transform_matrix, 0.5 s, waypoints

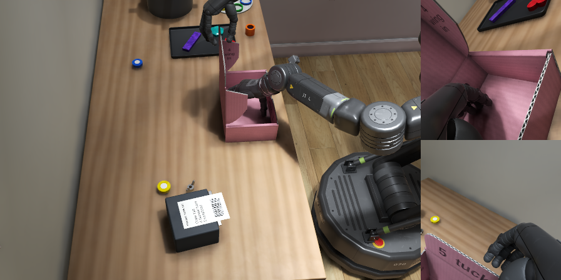R 685 -47 1076, -7 34 -94, 99 14 -3, 26, tips 15 27 124, 21 67 125, 4 67 125, -12 68 121, -27 70 109. L 594 -39 815, 1 -1 -100, -80 61 -1, 94, tips 15 7 124, 21 -98 126, 4 -105 124, -13 -100 122, -28 -99 105. Base. Camera 783 906 1836, -5 -62 -78, -100 7 0
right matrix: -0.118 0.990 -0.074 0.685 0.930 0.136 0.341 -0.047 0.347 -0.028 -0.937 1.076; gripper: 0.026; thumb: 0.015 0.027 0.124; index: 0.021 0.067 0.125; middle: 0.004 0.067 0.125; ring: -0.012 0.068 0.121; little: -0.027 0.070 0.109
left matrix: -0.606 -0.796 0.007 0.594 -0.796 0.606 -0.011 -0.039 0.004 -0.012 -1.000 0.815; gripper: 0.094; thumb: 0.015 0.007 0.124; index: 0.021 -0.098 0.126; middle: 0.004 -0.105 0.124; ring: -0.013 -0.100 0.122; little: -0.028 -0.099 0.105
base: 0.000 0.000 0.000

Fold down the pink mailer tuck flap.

right matrix: -0.117 0.991 -0.069 0.686 0.929 0.134 0.344 -0.047 0.350 -0.024 -0.936 1.057; thumb: 0.015 0.026 0.124
left matrix: -0.604 -0.797 -0.001 0.591 -0.797 0.604 -0.003 -0.036 0.003 -0.001 -1.000 0.801; gripper: 0.078; thumb: 0.015 -0.002 0.126; index: 0.021 -0.096 0.126; middle: 0.004 -0.101 0.125; ring: -0.013 -0.099 0.122; little: -0.027 -0.100 0.105
